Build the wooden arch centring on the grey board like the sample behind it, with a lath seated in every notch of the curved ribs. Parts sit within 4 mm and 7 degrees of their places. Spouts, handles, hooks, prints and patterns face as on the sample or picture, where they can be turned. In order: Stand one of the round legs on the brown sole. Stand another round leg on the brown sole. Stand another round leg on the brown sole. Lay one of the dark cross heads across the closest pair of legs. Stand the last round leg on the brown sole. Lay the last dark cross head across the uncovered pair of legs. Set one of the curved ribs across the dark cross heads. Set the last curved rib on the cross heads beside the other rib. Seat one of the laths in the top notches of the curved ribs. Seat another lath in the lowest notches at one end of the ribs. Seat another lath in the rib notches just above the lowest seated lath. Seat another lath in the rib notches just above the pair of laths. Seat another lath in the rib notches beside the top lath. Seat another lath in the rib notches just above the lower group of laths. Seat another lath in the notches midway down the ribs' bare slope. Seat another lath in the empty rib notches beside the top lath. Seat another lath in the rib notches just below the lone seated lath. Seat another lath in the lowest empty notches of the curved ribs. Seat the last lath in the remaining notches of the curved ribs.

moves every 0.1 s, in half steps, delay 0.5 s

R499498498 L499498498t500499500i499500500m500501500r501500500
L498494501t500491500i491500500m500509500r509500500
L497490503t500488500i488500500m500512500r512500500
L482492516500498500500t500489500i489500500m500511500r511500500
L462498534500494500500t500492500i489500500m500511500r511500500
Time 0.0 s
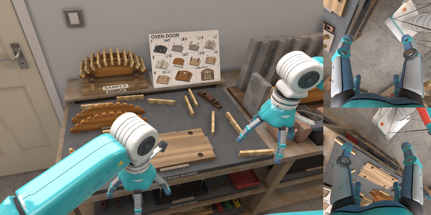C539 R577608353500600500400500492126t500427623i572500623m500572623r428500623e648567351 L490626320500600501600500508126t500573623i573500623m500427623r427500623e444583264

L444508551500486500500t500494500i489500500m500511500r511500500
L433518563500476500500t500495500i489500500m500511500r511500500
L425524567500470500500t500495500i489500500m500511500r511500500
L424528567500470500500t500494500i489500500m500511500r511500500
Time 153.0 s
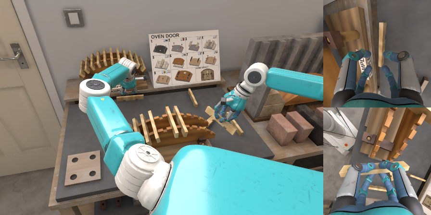C539 R563636405465594502520505598013t500487621i514500623m500513623r487500622e637583359 L461661484491588547581534452041t500527623i527500623m500473623r473500623e449603389

R470510498497510503500
R487510498
hold
R499500498
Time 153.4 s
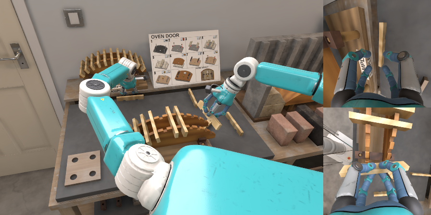C539 R551631407459591503543516589013t500487621i514500623m500513623r487500622e628581359 L461661484491588547581534452041t500527623i527500623m500473623r473500623e449603389

hold
hold
Rt500525481i461501463m500461462r538501464
hold
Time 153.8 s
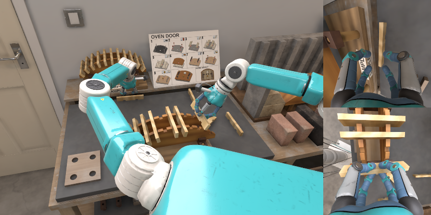C539 R544633407457590503550520584013t500487621i514500623m500513623r487500622e623582360 L461661484491588547581534452041t500527623i527500623m500473623r473500623e449603389

hold
R499502498501500498500 L500502500
R498508499503500497500 L501510504
R493514496503500497500 L501526512
R490520494503502497500 L501540518
R491520496 L501546518
R491516496501500498500 L501544516
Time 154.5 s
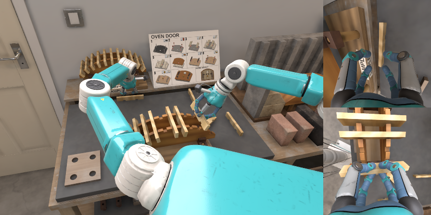C539 R544633407457590504550520584013t500487621i514500623m500513623r487500622e623582360 L461661484491588547581534452041t500527623i527500623m500473623r473500623e449603389

R491514496 L498538509
R493512496 L499530502t500496500i495500500m500504500r503500500
R495510497 L498520501i494500500m500505500r504500500
R497506497t500520487i468501474m500468474r532501475 L499512498t500495500i494500500r504500500
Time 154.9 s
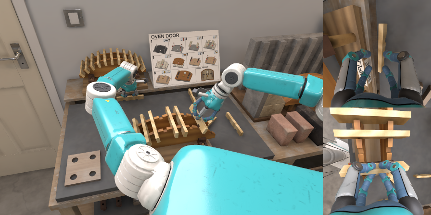C539 R542638407460591506551517584013t500487621i514500623m500513623r487500622e621583360 L461668487491588547581534452041t500527623i527500623m500473623r473500623e453607391

Rt500507496i487501493m500487493r512501493 Lt500495500i494500499m500505500r504500500
R499498498t500499500i501500500m500501500r499500500 Lt500496500i494500499m500505500r504500500
Rt500498500i502500500m500502500r498500500 Lt500495500i495500500m500505500r504500500
Rt500498500i503500500m500503500r497500500 Lt500495500i495500500m500505500r504500500
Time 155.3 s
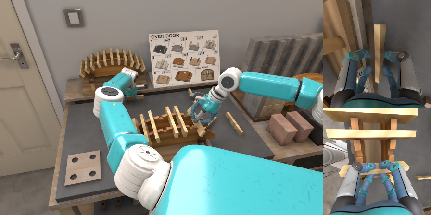C539 R541641406460592506551516584013t500487621i514500623m500513623r487500622e620585360 L461677489491588547581534452037t500525623i525500623m500474623r474500623e458613393

Rt500497500i504500500m500504500r497500500 Lt500501500i501500500m500505500r504500500
Rt500494500i506500500m500507500r494500500 Li501500500m500505500r504500500
R499498498t500493501r494500500 Lm500506500r505500500
Rt500496501m500503500r496500500 Lt500492497i489500496m500510495r509500496
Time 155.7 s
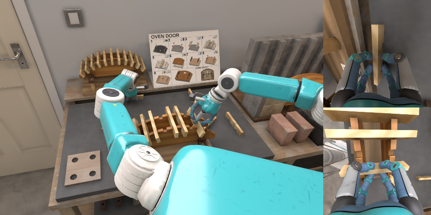C539 R541641406460592506551516584017t500485622i516500623m500515623r485500623e619585361 L461678489491588547581534452026t500520623i518500623m500480623r479500623e459615393

Rt500500501i501500500 Lt500479490i473500484m500525483r525500484
R499496498t500501500 Lt500471481i463500469m500536467r537500469
R501490498 L500492500t500472479i464500467m500537465r538500465
R506482498 L501482498i465500468r538500465
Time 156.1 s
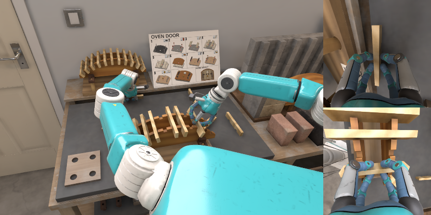C539 R541642406460592506551516584027t500480622i520500623m500520623r480500623e619585361 L461678489491588547581534452022t500520623i518500623m500484624r482500623e459615393

R515462502 L506462486
R524442506e517472493 L512446470499504502500
R536430510504494499500e524464489 L518432453495512504500
R546432514509486495500t500497500i503500500m500503500r497500500 L525428441491522507500
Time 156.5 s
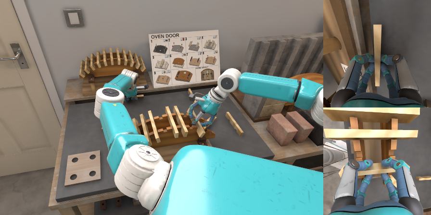C539 R541642406460592506551516584031t500478623i522500623m500522623r478500623e619585361 L461678489491588547581534452013t500515622i512500621m500488622r484500622e459614393

R549448517512476492500 L528430436488528510500
R548470522516470491500 L528436436488532510500
R546488524516468491500 L528442438488534508500
R546498524516468489500 L529444435486534508500
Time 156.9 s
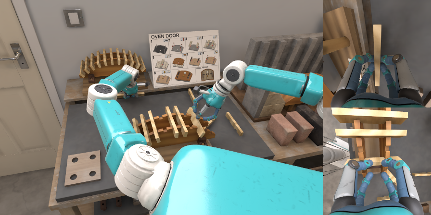C539 R544633407460592506551516585031t500478623i522500623m500522623r478500623e622582360 L463670485491588547579534450013t500514621i512500621m500488622r484500622e454609391

R544506525516468489500 L529444434488534508500
R544512525516468489500 L529446434487536506500
R542516523515468487500 L531450433487536506500i465499468m499536466r538499464
R540520524515468487500 L530452431489534505500
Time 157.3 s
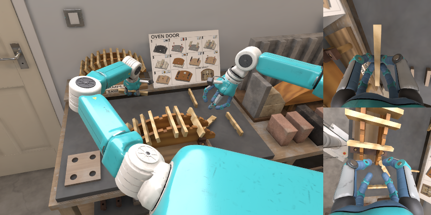C539 R555624412464593509535505594036t500475623i525500623m500525623r475500623e626577358 L469656471495591541565535432013t500514621i512500621m500488622r484500622e444598384

R538522524515468487500 L530452429489534505500i465499468m499536466r538499464
R538524523513468488500e509510502 L532454429488534503500i465499468m499536466r538499464
R538526523513468488500 L532456429490536503500i465499468m499536466r538499464
R536526523513468488500 L532458429490536503500i465499468m498536466r538499464
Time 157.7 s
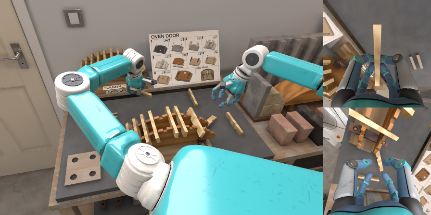C539 R565626418469595511511492599037t500475623i525500623m500525623r475500623e630579359 L475645457499594533542531415013t500514621i512500621m500488622r484500622e438591378

R535528521513468486500 L533462426490536503500i465499468m498536466r538499464
R533530522511468487500 L535464426490536501500i465499468m498536466r538499464
R533532522511466487500 L532466424492536500500i465499468m498536467r538499464
R533532522511466487500 L534470424492536500500i465498468m498536467r538499464
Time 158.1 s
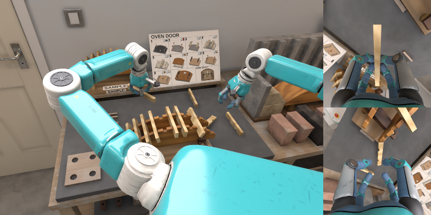C539 R574632423475596514486482597037t500475623i525500623m500525623r475500623e632582359 L482635442503597526518525405013t500514621i512500621m500488622r484500622e435587373

R531532520511468487500 L536474423492536500500t499473480i465498468m498536467r538498464
R531534520511468487500 L536478423491536498500t499473480i465498468m498536467r538498464e499484488
R531534520510466485500 L536488421493536498500t499473480i465498469m498536467r538498464
R528534519508466485500 L536496423493534498500t499473480i465498469m498536467r538498464
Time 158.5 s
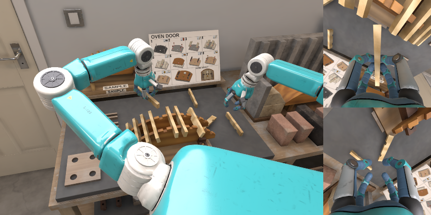C539 R582639428481597517461477589037t500475623i525500623m500525623r475500623e634586360 L490628426508598518490519402013t500514621i512500621m500488622r484500622e432583369

R526536520508468485500 L532512437495526497500t499473480i465498469m498536467r538498464
R528538519508468485500e497518503 L527526455495518497500t499473480i465498469m498536467r539498464
R526538518506472486500 L516526475t499473480i465498469m498536467r539498464
R521534515505478488500 L506516490t499473480i465498469m498536467r539498463
